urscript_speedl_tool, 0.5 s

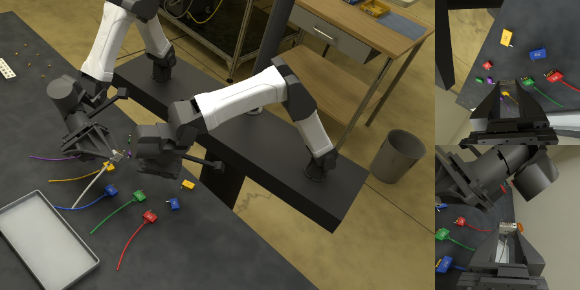R -107 674 598, 55 17 -82, -46 -76 -46, 31. L 20 772 654, -28 89 35, -1 36 -93, 31. Camera 1659, 14 70 70, 98 -19 0

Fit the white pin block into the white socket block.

speedl(in_tool([0.000, 0.000, 0.000, 0.00, 0.00, 0.00]), a=5) # right
rq_move(165) # right
speedl(in_tool([-0.012, 0.001, -0.059, 0.38, -0.13, -0.55]), a=5) # left
rq_move(165) # left
